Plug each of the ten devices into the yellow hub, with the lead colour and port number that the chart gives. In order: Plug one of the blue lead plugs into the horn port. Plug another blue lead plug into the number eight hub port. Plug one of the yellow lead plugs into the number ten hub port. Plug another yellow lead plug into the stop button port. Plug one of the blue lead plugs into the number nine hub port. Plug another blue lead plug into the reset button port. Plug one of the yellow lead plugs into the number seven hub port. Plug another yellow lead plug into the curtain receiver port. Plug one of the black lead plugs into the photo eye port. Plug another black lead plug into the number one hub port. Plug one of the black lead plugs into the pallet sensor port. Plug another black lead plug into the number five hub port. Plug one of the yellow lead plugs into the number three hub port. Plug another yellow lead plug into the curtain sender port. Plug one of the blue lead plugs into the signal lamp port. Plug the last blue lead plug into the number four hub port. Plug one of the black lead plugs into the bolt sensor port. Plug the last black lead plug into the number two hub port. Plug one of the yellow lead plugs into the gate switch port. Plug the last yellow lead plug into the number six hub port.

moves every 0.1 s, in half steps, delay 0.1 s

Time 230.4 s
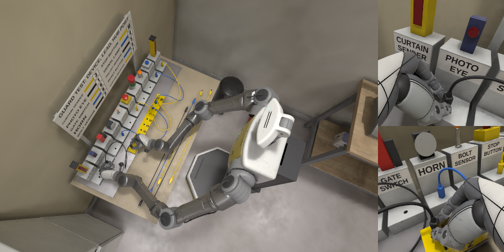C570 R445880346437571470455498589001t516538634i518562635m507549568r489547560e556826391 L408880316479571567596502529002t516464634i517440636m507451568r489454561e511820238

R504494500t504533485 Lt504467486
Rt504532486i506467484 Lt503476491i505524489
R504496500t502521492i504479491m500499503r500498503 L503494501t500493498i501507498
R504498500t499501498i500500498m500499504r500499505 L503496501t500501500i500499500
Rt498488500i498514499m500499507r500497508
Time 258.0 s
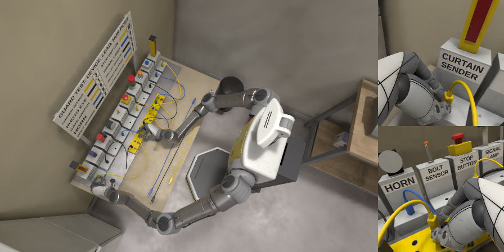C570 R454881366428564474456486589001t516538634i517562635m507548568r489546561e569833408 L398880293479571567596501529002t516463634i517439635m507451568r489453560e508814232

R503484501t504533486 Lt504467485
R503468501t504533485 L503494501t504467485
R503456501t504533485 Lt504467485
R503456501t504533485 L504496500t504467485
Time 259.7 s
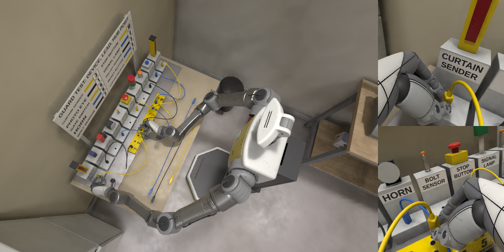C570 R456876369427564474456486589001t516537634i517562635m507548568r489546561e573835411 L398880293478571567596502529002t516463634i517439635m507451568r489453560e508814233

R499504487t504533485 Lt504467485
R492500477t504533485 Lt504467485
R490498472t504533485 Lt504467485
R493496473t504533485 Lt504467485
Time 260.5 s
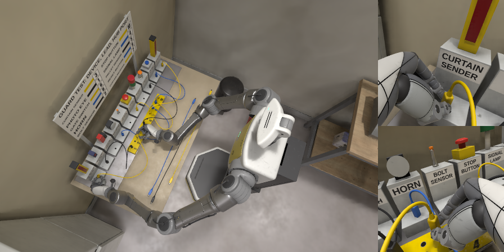C570 R454877364427564475456486589001t516537634i517562635m507548568r489546561e571835405 L398880293478571567596502529002t516463634i517439635m507451568r489453560e508814233

R509496516t504533485 Lt504467485
Rt504533485 Lt504467485
Rt504533485 Lt504467485
Rt504533485 Lt504467485
Rt504533485 Lt504467485
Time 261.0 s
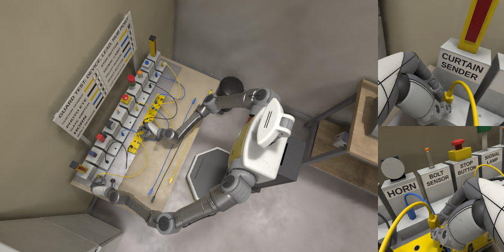C570 R455877366427564474456486589001t516537634i517562635m507548568r489546561e572836407 L398880293478571567596502529002t516463634i517439635m507451568r489453560e508814233

R503500501t504533485 Lt504467485
R501504502t504533485e490494498 Lt504467485
R501506502t504533485 Lt504467485
R503508501t504533485 Lt504467485
R504510500t504533485 Lt504467485
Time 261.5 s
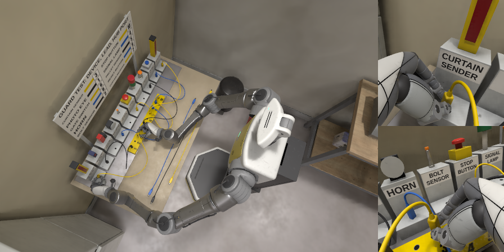C570 R454878366427564474456486589001t516537634i517562635m507548568r489546561e572835406 L398880293478571567596502529002t516463634i517439635m507451568r489453560e508814233

R503508501t504533485 Lt504467485
R503504501t504533485 Lt504467485
Rt504533485 Lt504467485
Rt504533485 Lt504467485
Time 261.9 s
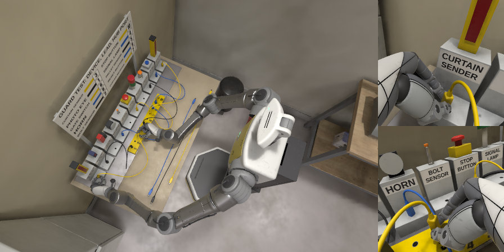C570 R455880366427564474456486589001t516537634i517562635m507548568r489546561e572836406 L398880293478571567596502529002t516463634i517439635m507451568r489453560e508814233

Rt504533485 Lt504467485
R503500501t504533485 Lt504467485
R503508501t504533485 Lt504467485
R501516502t504533485 Lt504467485
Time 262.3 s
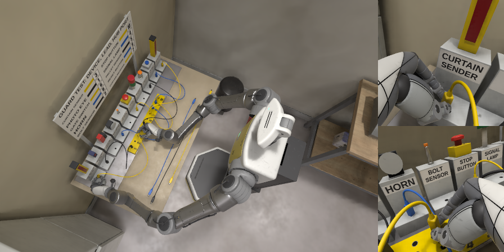C570 R455880366427564474456486589001t516537634i517562635m507548568r489546561e572836406 L398880293478571567596502529002t516463634i517439635m507451568r489453560e508814233

R501520502t504533485 Lt504467485
R503520501500500500500t504533485i507466483 Lt504467485
R500520500t504532486 Lt504467485
R500520500t504532486 Lt504467485
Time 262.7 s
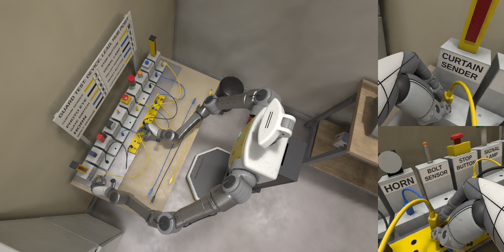C570 R455881366426563474457485589001t517539633i517563636m507548568r489546561e572836405 L398880293478571567596502529002t516463634i517438635m507451568r489453560e508814234

Rt504532486 L501496502t504467485
Rt504532486 Lt504467485
Rt504531486 Lt504467485
Rt504531486 Lt504467485
R501520502t504531486 Lt504467485
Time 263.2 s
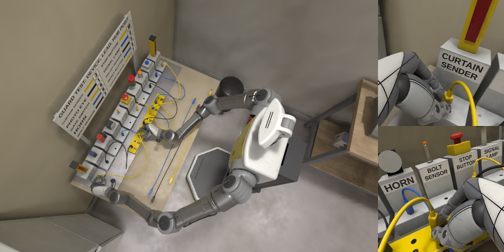C570 R455882366426563474456485589000t517539633i517563636m507548568r489546561e572836405 L398880293478571567596502529002t516463634i517438635m507451568r489453560e508814234

R501524502t504531486 Lt504467485
R500526500t504531486 Lt504467485
R499528503t503531486i507464482 Lt504467485
Rt503530486 Lt504467485
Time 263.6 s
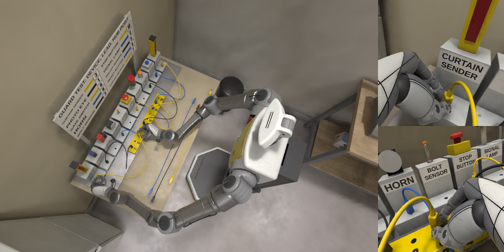C570 R455882366426562474456485589000t517540633i517564636m507548568r489546561e572836404 L398880293478571567596502529002t516463634i517438635m507451568r489453560e508814234

Rt503530487 Lt504467485
R499526503t503530487 Lt504467485
Rt503530487 Lt504467485
R499520503t503530486 Lt504467485
R499502503t503530486 Lt504467485
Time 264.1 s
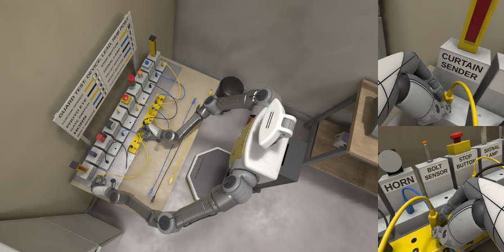C570 R455882365426562474456486589000t517541633i517564636m507548568r489546561e572836404 L398880293478571567596502529002t516463634i517438635m507451568r489453560e508814234

R499492503t503530486e493494505 Lt504467485
R501492502t503530486 Lt504467485
R501494502t503531486 Lt504467485
Rt503531486 Lt504467485
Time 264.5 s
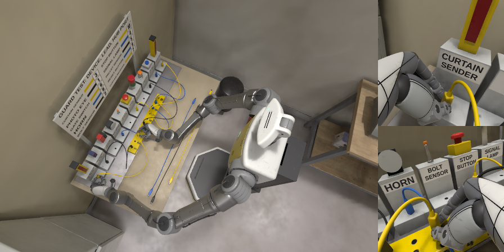C570 R455881366427564474456486589000t517539633i517564636m507548568r489546561e572836406 L398880293478571567596502529002t516463634i517439635m507451568r489453560e508814233

R503494501t503531486 Lt504467485
R503492501t503532486 Lt504467485
R503480501t503532486 Lt504467485
R503466501t504532486 Lt504467485
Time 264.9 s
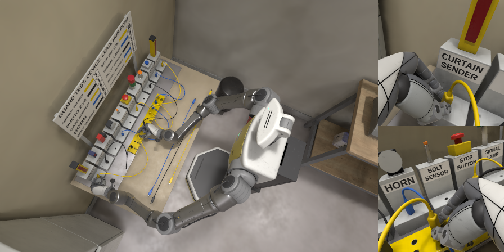C570 R455881366427564474456486589001t517539634i517563636m507548568r489546561e572836406 L398880293479571567596502529002t516463634i517439635m507451568r489453560e508814233

R503462503t504532485i507464482 Lt504467485
R503464501t504533485 Lt504467485
R502474499t504533485 Lt504467485
Rt504533485 Lt504467485
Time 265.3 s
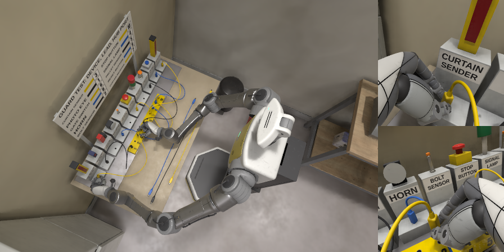C570 R455873366427564474456486589001t517539634i517563636m507548568r489546561e572835408 L398880293478571567596502529002t516463634i517439635m507451568r489453560e508814233

R503498501t504533485 Lt504467485
Rt504533485 Lt504467485
R503498501t504533485 Lt504467485
R500500489t504533485e487494490 Lt504467485
R495504478t504533485 Lt503467485
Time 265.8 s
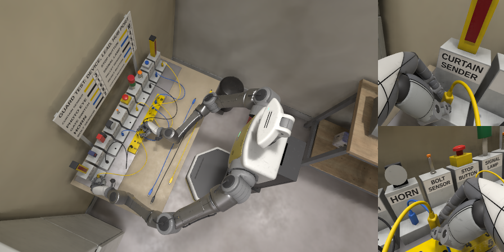C570 R454873365427564474456486589001t517539634i517563636m507548568r489546561e571835407 L398880293478571567596502529002t516463634i517439635m507451568r489453560e508814233

R495514483t504533485 Lt503467485
R499524494t504533485 Lt503467485
R504520500t504533485 Lt503467485
R506512504t504533485 Lt503467485
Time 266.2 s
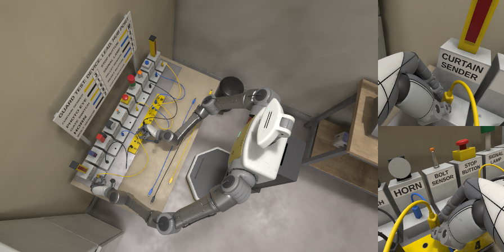C570 R453877362427564474456486589001t517539634i517563636m507548568r489546561e570835404 L398880293478571567596502529002t516463634i517439635m507451568r489453560e508814233

R508504514t504533485 Lt503467485
R512500523t504533485 Lt503467485
R515498530t504533485e508498525 Lt503467485
R514498529t504533485e507496525 Lt503467485
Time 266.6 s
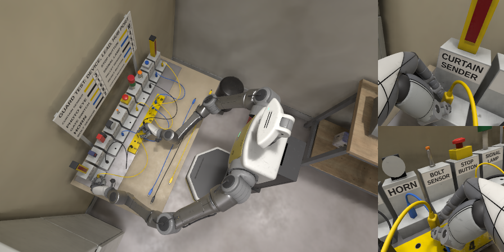C570 R455878366427564474456486589001t517539634i517563636m507548568r489546561e572836406 L398880293478571567596502529002t516463634i517439635m507451568r489453560e508814233

R509500520t504533485 Lt503467485
R503498503t504533485 Lt503467485
R498496490t504533485 Lt503467485
R494494481t504533485 Lt503467485
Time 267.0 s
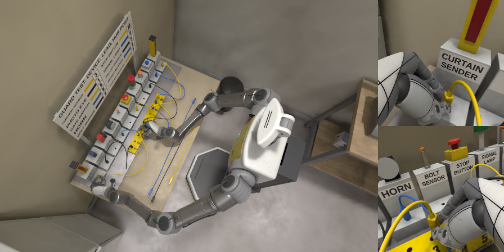C570 R456878368427563474456486589001t517539634i517563636m507548568r489546561e573835409 L398880293478571567596502529002t516463634i517439635m507451568r489453560e508814233

R496494484t504533485 Lt503467485
R501496493t504533485 Lt503467485
Rt504533485 Lt503467485
Rt504533485 Lt503467485
Rt504533485 Lt503467485
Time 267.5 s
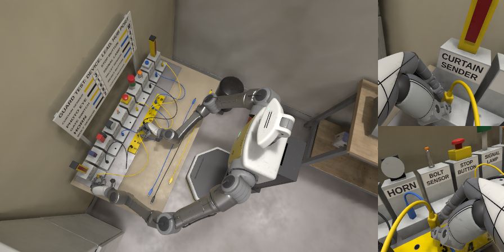C570 R455877366427563474456486589001t517539634i517563636m507548568r489546561e572835407 L398880293478571567596502529002t516463634i517439635m507451568r489453560e508814233

R503500501t504533485 Lt503467485
R503502501t504533485 Lt503467485
R503506501t504533485 Lt503467485
R503510501t504533485 Lt503467485
R503510501t504533485 Lt503467485
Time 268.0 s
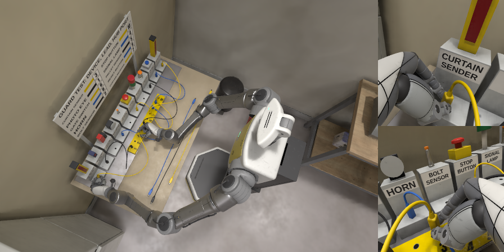C570 R455878366427563474456486589001t517539634i517563636m507548568r489546561e572836406 L398880293478571567596502529002t516463634i517439635m507451568r489453560e508814233

R503508501t504533485 Lt503467485
R503504501t504533485 Lt503467485
Rt504533485i507464481 Lt503467485
Rt504533485 Lt503467485
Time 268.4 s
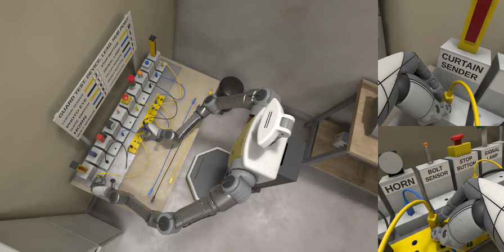C570 R455880366427563474456486589001t517539634i517563636m507548568r489546561e572836406 L398880293478571567596502529002t516463634i517438635m507451568r489453560e508814233

R501500502t504533485 Lt503467485
Rt504533485 Lt503467485
R501508502t504533485 Lt503467485
R501516502t504533485 Lt503467485
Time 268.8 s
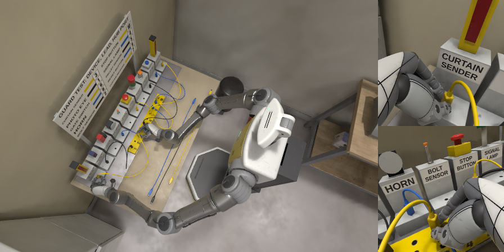C570 R455880366427563474456486589001t517539634i517563636m507548568r489546561e572836406 L398880293478571567596502529002t516463634i517439635m507451568r489453560e508814233

R503520501t504533485 Lt503467485
R503522501t504533485 Lt503467485
R501522502t504532485 Lt503467485
Rt504532485 Lt503467485
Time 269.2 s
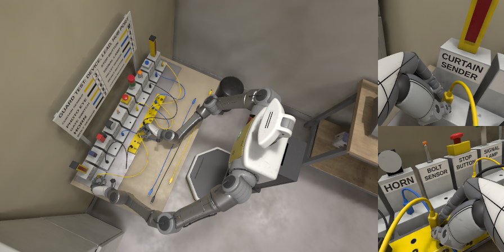C570 R455882366426563474456485589000t517540634i517564636m507548568r489546561e572836405 L398880293478571567596502529002t516463634i517438635m507451568r489453560e508814234

Rt504532485 Lt503468486
Rt504532485 Lt503467485
Rt504532485 Lt503467485
R501524502t504532485 Lt503467485
R501528502t504532485 Lt503467485
R501530502t504531486e492498491 Lt503467486
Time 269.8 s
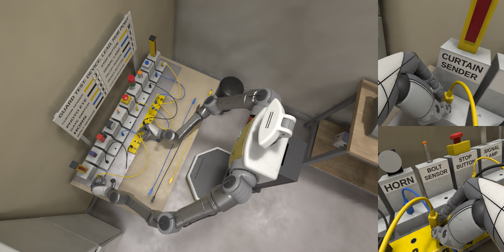C570 R455882365426562474456485589000t517540633i517564637m507548568r489546561e572837404 L398880293478571567596502529002t516463634i517438635m507451568r489453560e508814234

R500532504t503531486 Lt503468486
Rt503530486 Lt503468486
R500532504t503530486 Lt503468486
Rt503530486 Lt503468486
Rt503530487 Lt503468486
Rt503530487 Lt503468486
R500534504t503530487 Lt503468486
R500538504t503530487 Lt503468486
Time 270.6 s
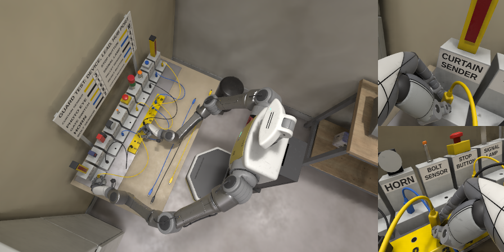C570 R455882365426562474456486589000t517542633i517566637m507548568r489546561e572836405 L398880293478571567596502529002t516463634i517438635m507451568r489453560e508814234

R498542505t503529486 Lt503468486
R499544507t503529486 Lt503468486
Rt503528487 Lt503468486
Rt503527487 Lt503468486
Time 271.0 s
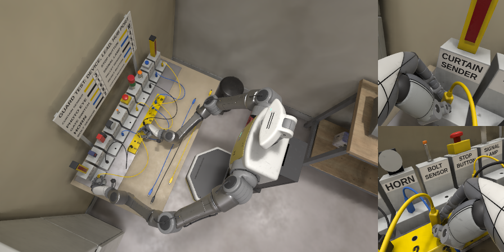C570 R455882365426561474456485589000t518544632i517568637m507548568r489546561e572836404 L399880293478571567596502529001t516463634i517438635m507451568r489453560e508814234

R498542510t503526488 Lt503468486
Rt503526488 Lt503468486
R498540510t503526488 Lt503468486
R498518510t503526488 Lt503468486
R498496510t503526488 Lt503468486
R499492507t503527487 Lt503468485
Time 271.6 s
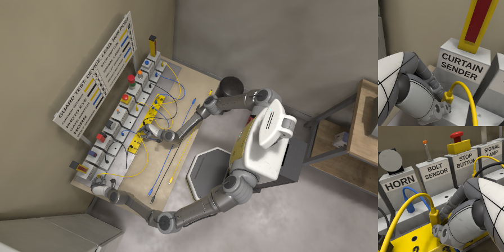C570 R455882365427563474456486589000t517542633i517566637m507548568r489546561e572836405 L398880293478571567596502529002t516463634i517439635m507451568r489453560e508814234

R500494504t503529486 Lt503467485
Rt504530486 Lt503467485
Rt504530486 Lt503467485
R502494504t504530486 Lt503467485
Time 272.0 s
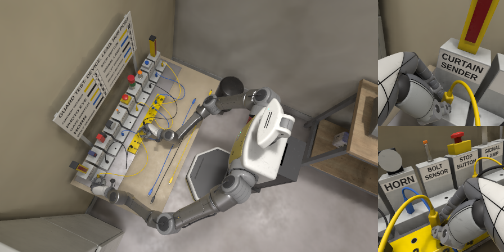C570 R455882365427564474456486589000t517541633i517565637m507548568r489546561e572836405 L398880293479571567596502529002t516463634i517439635m507451568r489453560e508814233

R502482504t504530486 Lt503467485
R502468504t504530486e491490510 Lt503467485
R502460504t504530486e490488513 Lt503467485
R503464501t504530486e493490509 Lt503467485
